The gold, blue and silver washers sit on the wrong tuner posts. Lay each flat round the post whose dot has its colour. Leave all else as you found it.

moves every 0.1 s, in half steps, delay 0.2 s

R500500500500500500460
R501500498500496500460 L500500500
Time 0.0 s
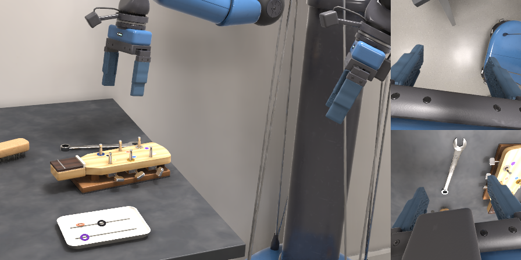C521 R468607584489598484566495425094e545565628 L566592518461592496521513597094e630564584

R501498498502490501460
R504498495502480504500
R504498491502468507460
R507500488504456508460
R506500485506446509467
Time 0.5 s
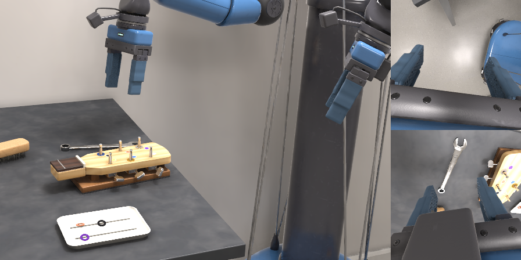C521 R468607583488598484576498435054e545565628 L566592518461592496521513597094e630564584

R506500482507438510500
R505498479508430513500
R507500478509422514500
R508500476510416517500
R507502473510410517500
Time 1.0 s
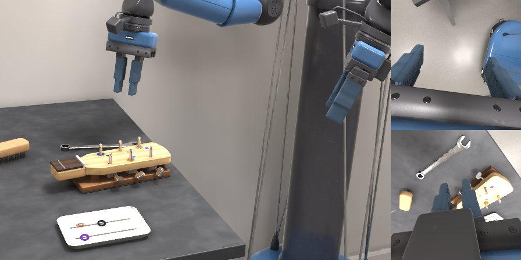C521 R470607579488598483598510484021e545565629 L566592518461592496521513597094e630564584

R507502470513406517500
R507504468511406518500
R508506466511404518500
R509506467513404519500
R509506467513404519500
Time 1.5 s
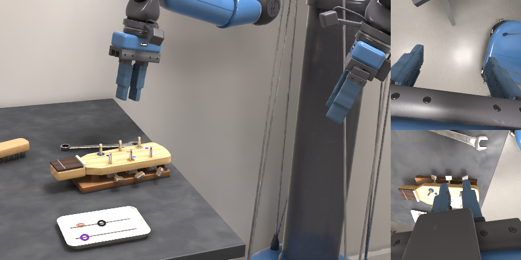C521 R472608570486597482565523572021e542565629 L566592518461592496521513597094e630564584

R510508470513406519500
R511508471514410518500
R511510471513416517500
R512510474511420516500
R513512479511428516500
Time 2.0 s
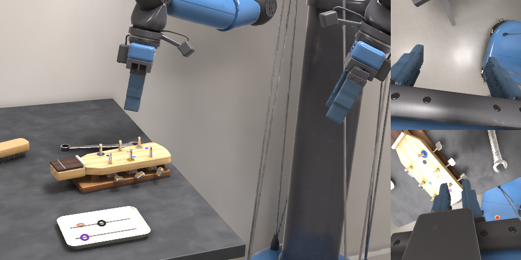C521 R475610561484597481483516597021e540565628 L566592518461592496521513597094e630564584

R510510483509434514500
R511508486509444512500
R509508487506454509500
R506506492505466506500
R504504495504478505500
